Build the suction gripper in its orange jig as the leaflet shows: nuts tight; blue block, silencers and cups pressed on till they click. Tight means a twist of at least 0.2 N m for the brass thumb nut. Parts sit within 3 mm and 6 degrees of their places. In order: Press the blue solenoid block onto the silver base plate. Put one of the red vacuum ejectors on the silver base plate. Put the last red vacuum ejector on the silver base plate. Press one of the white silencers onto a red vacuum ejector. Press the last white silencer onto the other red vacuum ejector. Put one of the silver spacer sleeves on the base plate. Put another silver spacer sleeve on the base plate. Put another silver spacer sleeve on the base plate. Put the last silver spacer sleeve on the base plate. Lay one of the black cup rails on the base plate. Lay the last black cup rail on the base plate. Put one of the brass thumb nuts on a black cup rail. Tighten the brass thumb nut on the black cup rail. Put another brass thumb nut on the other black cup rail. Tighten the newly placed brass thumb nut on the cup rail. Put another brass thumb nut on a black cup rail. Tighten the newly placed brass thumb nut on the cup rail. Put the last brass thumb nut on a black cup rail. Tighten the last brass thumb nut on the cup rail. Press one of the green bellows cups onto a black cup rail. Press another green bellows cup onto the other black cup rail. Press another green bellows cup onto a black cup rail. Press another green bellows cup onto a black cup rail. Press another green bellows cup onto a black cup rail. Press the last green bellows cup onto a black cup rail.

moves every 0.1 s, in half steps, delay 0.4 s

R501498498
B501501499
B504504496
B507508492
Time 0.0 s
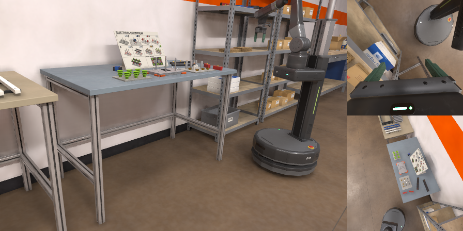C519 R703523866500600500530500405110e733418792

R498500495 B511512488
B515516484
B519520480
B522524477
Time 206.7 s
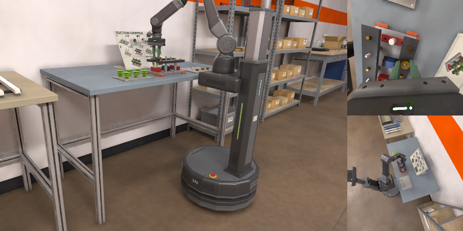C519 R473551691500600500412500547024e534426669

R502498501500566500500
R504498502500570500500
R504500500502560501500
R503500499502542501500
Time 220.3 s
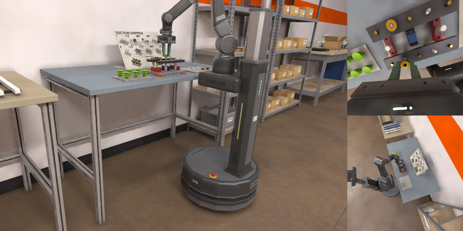C519 R490546673501600500587500549024e551418662

hold
hold
hold
R504498502
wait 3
R502502501
R502506501
R502508501
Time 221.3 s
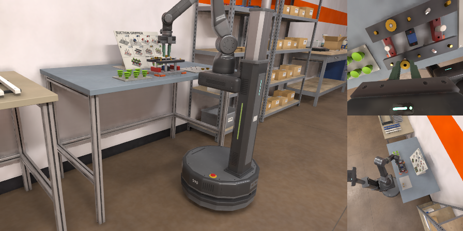C519 R490546673500600500587500549024e551418662

R502510501
R502510501
R502510501
R502510501
R502510501
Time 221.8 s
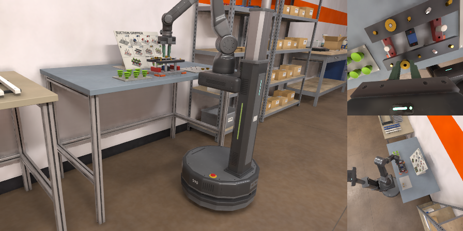C519 R490547673500600500587500549024e550419662

R502506501
R502498501
hold
hold
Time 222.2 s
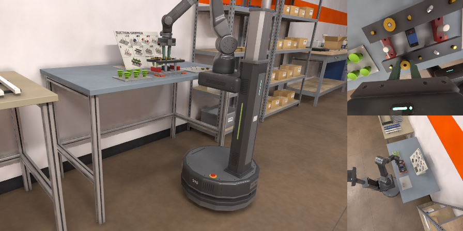C519 R490550673500600500587500549024e548420662

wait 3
R502498501500508500500
R502498501500550500500
R502498501500594500500
R502498501500614500500
R502498501500618500500
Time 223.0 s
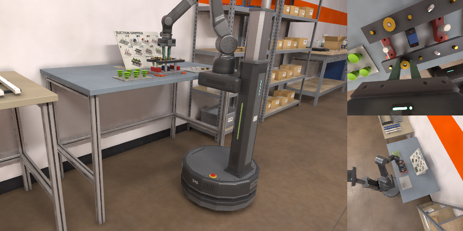C519 R490550673500600500587500549024e547420662

R502498501500620500500
R502500501500620500500
R502500501500618500500
R502500501500618500500
